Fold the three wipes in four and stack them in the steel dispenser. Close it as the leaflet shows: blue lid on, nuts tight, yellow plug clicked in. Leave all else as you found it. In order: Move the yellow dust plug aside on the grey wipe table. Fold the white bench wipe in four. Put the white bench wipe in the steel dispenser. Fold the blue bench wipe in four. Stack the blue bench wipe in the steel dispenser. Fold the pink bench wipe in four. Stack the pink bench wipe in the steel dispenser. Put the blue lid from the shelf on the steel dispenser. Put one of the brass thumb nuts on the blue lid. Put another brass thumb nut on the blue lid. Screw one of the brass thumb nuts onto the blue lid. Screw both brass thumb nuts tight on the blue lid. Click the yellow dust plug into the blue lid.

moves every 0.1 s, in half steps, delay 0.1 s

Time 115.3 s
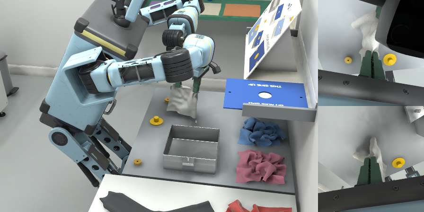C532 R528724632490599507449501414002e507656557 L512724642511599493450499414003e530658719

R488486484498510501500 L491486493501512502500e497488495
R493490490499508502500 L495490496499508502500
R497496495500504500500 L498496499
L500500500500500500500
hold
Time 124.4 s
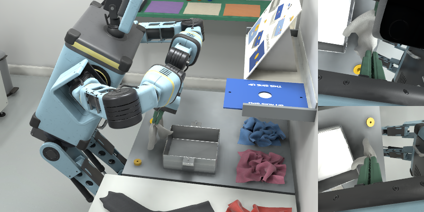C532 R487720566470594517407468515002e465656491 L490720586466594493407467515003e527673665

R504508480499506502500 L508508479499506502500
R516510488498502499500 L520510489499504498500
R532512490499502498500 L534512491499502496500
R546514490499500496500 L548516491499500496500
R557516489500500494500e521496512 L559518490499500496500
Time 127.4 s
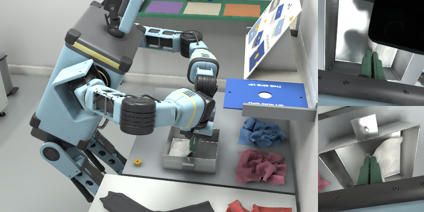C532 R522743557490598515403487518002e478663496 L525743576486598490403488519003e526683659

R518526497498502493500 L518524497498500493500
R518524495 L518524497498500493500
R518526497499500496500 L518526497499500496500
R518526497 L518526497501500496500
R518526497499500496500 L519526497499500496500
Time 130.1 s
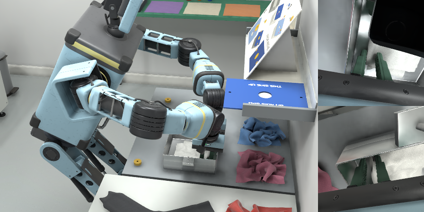C532 R534756555497599513402494519020e484670499 L537757574493599489402495519020e523690654

R498484501499500496504 L498484499499500498504
R494474500499500496500 L496474499497500495500
R491468502500500494500 L492466500497500495500
R485464502500500494500 L484462504499498496500e507468512
R477464502499500496500e477478487 L477464506499500496500
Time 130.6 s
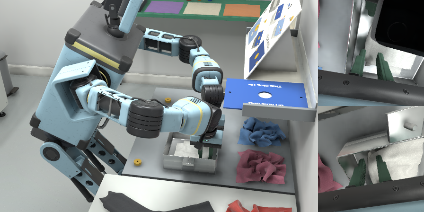C532 R532750555501599512402499519024e480666497 L536750574496599488402498519024e525684657

R473464501499500496500e475478487 L474464509499500496500
R470464502e471480484 L472464511499500496500
R469464500 L472464511501500498500
R469466500 L474466511
R473468501 L474468511501500502500
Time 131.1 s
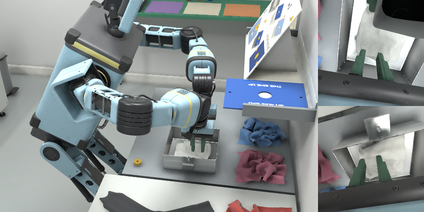C532 R524740555504599512402502519024e473661493 L529740577499599487402502519024e526677661

R475470501 L476470512
R482478499501500502500 L483476510
R488486499 L490486507501500502500
R494494500 L495494503
hold
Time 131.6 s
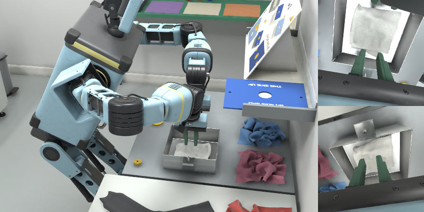C532 R519734555503599512402501519024e469660491 L524734579498599488402500519024e527674663

hold
R496502505500500500497 L497504503500500500497
R488504511500498500492 L495508509502500501490
R478508519 L491514516504500499500
R472514525500500500493 L488520521505500497494
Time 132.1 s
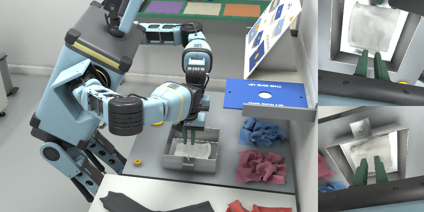C532 R517735557503599512402501518016e469660491 L523735581497599489402499518014e527675664

R472518527 L485524523507500498500
R472522525502500501492e510498507 L485526523506500500493
R475526522 L488528520506500500500
R480526519 L491530516507500498500e500502500
R484530514 L493532510
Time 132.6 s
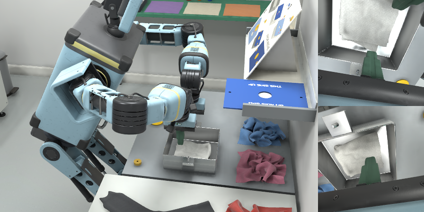C532 R509741564503599513402500518000e473661493 L520743587500600496402500518000e527676666

R489532509 L493532509504500499500
R492536508 L495536509
R492540506 L496536507502500501500
R493542504e511542499 L498534506502500501500
R495540503e505554491 L499532502502500499500
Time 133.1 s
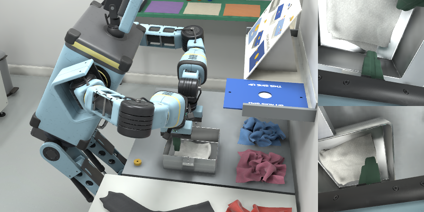C532 R507751567502599513402500518000e477667494 L518753589500600498402500518000e527681665

R498532501e498548493 L500526500502500499500
R500520500e498536493 L498518501
R502508501e499518498 L500504500
Re499508498
L500498500
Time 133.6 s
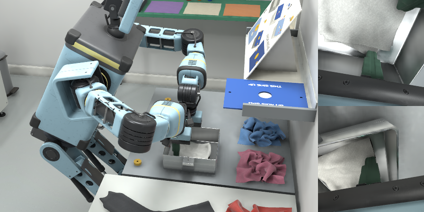C532 R507756567503599513402500518000e476676493 L518757589500600499402500518000e527683664

hold
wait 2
R500502500 L500502500
R500504500
R500506500e497516497 L500502500
R500508500e497520497 L500502500
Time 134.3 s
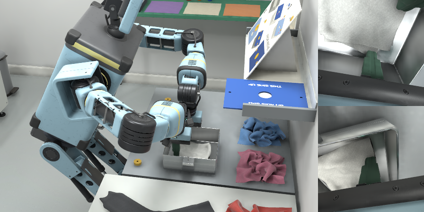C532 R507757567503599513402500518000e476676493 L518757589500600499402500518000e527684664

R500510500e499514498 L500504500
R498510501e502510501
R498506501e498514499 L502500501
R500500500e499500498 L500500500
hold
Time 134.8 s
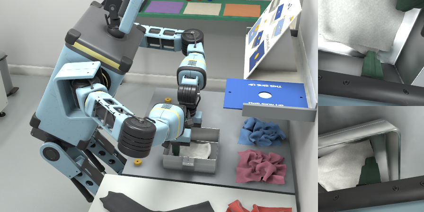C532 R506759567503599513402500518000e476680492 L518757589500600499402500518000e527684664

hold
hold
hold
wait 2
L500500500502500501500
R500502500
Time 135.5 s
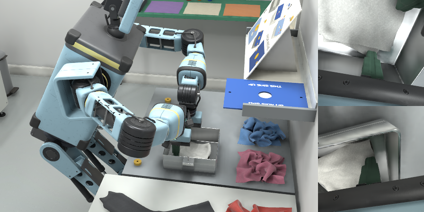C532 R506759567503599513402500518000e476679492 L518757589500600500402500518000e527684664

R500504500
hold
R500504500
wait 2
Re498512499
L500502500
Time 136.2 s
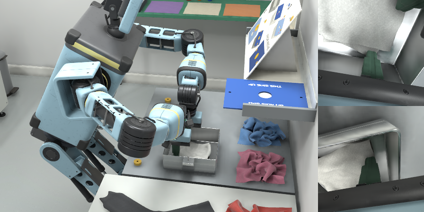C532 R506759567503599513402500518000e476680492 L518757589500600500402500518000e527684664

hold
L502504501
L502506501
L500506500
L500506500
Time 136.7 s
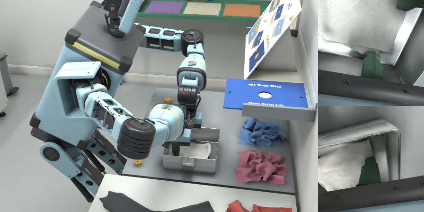C532 R506759567503599513402500518000e476680492 L518758589500600500402500519000e527684664

L500506500
L500508500
L500500500
hold
hold
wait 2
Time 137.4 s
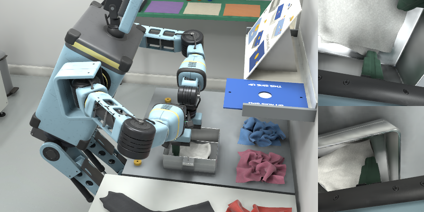C532 R506759567503599513402500518000e476680492 L518759589500600500402500518000e527685664

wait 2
L498502499
L494502500
R500502500 L490504499
L490504499
R500504500 L487502501
L487502501
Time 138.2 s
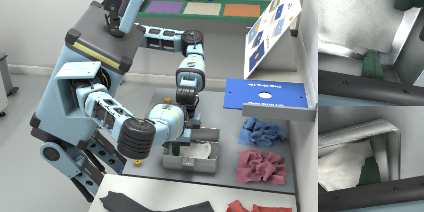C532 R506759567503599513402500518000e476680492 L516759589500600500402500518000e527685664

L488502499
L490502499
L490502499
L489502501
L489502501
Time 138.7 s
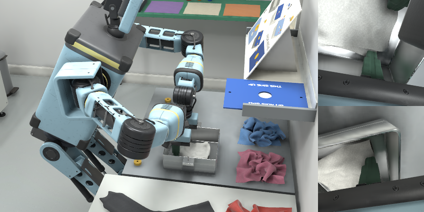C532 R506759567503599513402500518000e476680492 L514759589500600500402500518000e527685663

L492502500
R500502500 L494502500
hold
R500504500
hold
R500502500
R500492500 L500494500
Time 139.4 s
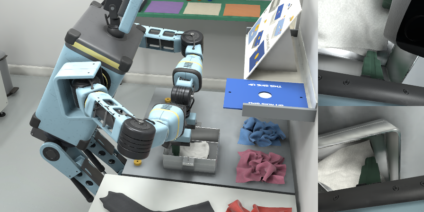C532 R506759567503599513402500518000e476680492 L512759589500600500402500519000e527685663

R500482500500498500510 L500484500
R500466500500496500506 L501468498
R501454498500494500504 L502458499498500499510
R505448497499486502500 L507452498496500501500
R510446494498480501508 L509448496496500501518
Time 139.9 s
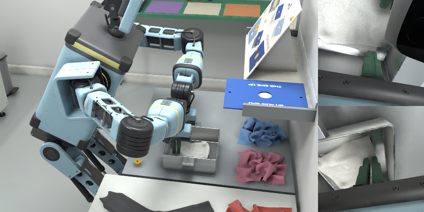C532 R506750567502599513401500514011e474676491 L513752589500600499402500519009e527681665

R517448490498476499500e498468501 L516448496498500501500
R520452487498476499507 L520450495498500501507e500472506
R523458484498478501500 L524454494496498501500e500474506
R525466484498482501504 L526458495496500501504e500480506
R522476488498486499500 L522470496
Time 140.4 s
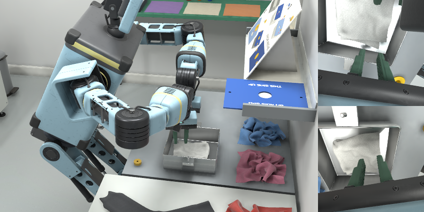C532 R512737563499599511400500493030e473670491 L518738588499600496402500518031e528674667

R515484490498490499500 L516480496498500499500
R508494494 L507492498
hold
L500500500
hold
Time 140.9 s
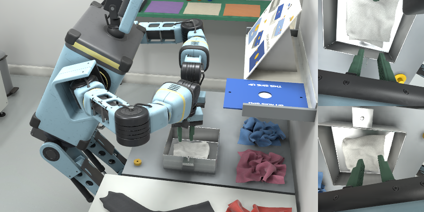C532 R515734562498599510401500487030e474669492 L520734587499600495402500518031e528673668

R500500500500498500500
R499498504500494500500 L501500504
R500496508500490500500 L501498511
R502494515500484500500 L502496521
R503494519500476500500 L504494528
R504492522499472498500 L505494533
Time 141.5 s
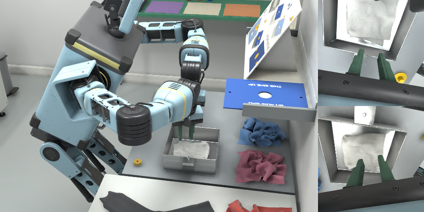C532 R515733564497599510403500477030e476668494 L521734591499600494402500518031e528673672

R504490524499470498500 L503496534
R504490524498468499500 L503496534
R504494524498468499500 L505496535
R506494524499470498500 L505496535500498500500e501490532
R505494526501470498500 L505496535
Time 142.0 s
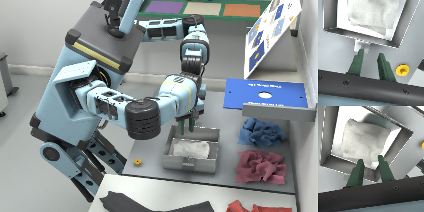C532 R516731570496600507414500449030e483667499 L522732600499600494402500518031e529672681

R504494524500468500500 L505496535
R504494524498468499500 L503498534
R506494524499470498500e521490522 L503500534
R504496524499470498500e520488524 L505500535
R504496524498468499500 L505498535
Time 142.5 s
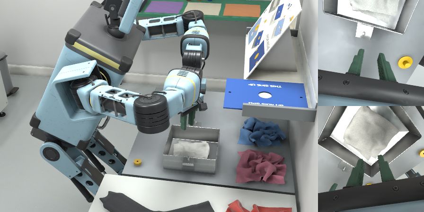C532 R517730576496600506430501428030e488666503 L523732608499600494401500517031e530671689

R506498524498468499500 L505498533
R506498523500470500500 L505500533502498501500
R506498523501470498500 L505500535
R506500524499468498500 L503500534
R505500526498468499500 L503500532
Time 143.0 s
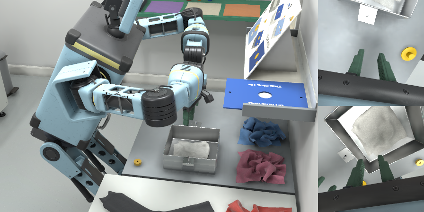C532 R518729583495600503454501411030e493665509 L525731618499600495401500516031e529671698

R505500526500470500500 L505500535e493494533
R505502526501470498500 L507502535
R506502529501470498500 L507502535502498501500
R506502531501468498500 L508504538
R508502531501468498500 L509504540
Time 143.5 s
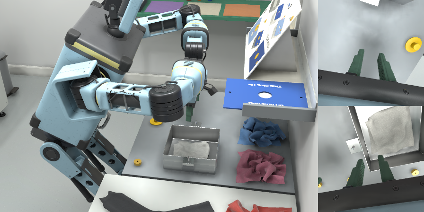C532 R520729590496600501483501402030e498665516 L526732627499600495401500516031e527671707

R508504531501470498500 L509506540502500499500
R508504531501470498500 L510506538
R508504531501468498500 L511506536502498501500
R508504531501468498500 L512506537502498501500
R506506529501470498500e513498529 L512506537e486500534
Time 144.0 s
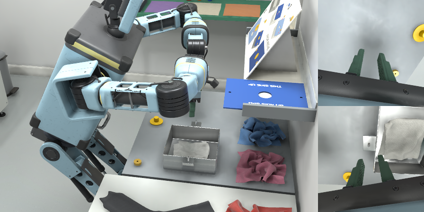C532 R522730599497600500513501401030e503667524 L529733638500600497401500515031e524672717

R507506527501470498500 L512508537e486496529
R509506527501468498500 L514508533502498499500e488502528
R509506526501468498500 L514508531e490508522
R508508523500470500500 L515510529e490508522
R509506519501470498500 L516508525502500501500e491502518
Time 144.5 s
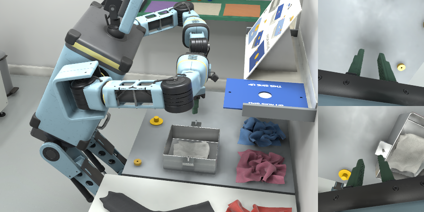C532 R524732607499600500545501410030e507668533 L533735648500600498401500514031e520674726

R506510516501470498500 L514510523
R509508513501470498500 L516508517502498499500
R507512510500468500500 L515512515
R509510507501468498500 L518510511
R510512503501470498500 L520512512
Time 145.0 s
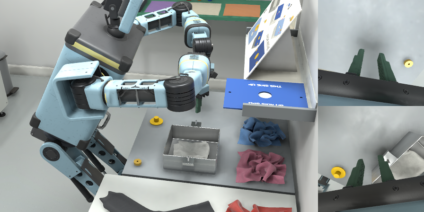C532 R527734611500600500569500428030e509670536 L537738654500600500401500513031e519675729

R513518497500470500500 L523514508
R518524497500468500500 L527514508
R522532496500468500500 L529516506
R528536496500470500500 L532518505
R531542494500470500500 L534518503
